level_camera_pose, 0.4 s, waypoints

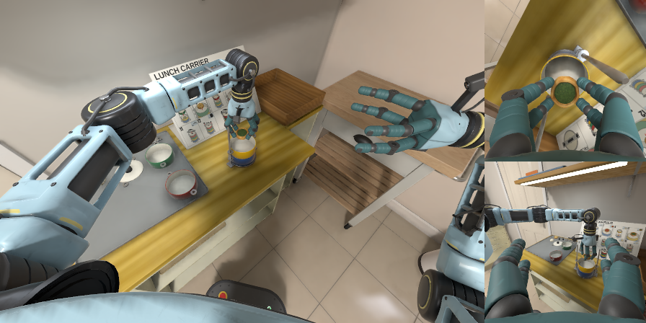R 228 211 272, -95 7 32, 32 3 95, 112, tips 19 -66 131, 19 66 131, -19 66 131, -19 -66 131. L -1 429 473, 0 100 0, -98 0 19, 31, tips 18 24 131, 19 -23 131, -19 -26 131, -19 25 131. Base. Camera 565, 0 78 62, 100 0 0
R557553318405507532532503595112t500500500i500500500m500500500r500500500 L500607368500600500402500519031t500500500i500500500m500500500r500500500 B500500500

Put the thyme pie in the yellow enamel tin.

L500622368501600500402501519028t500499499i500502499m500503499r500496499
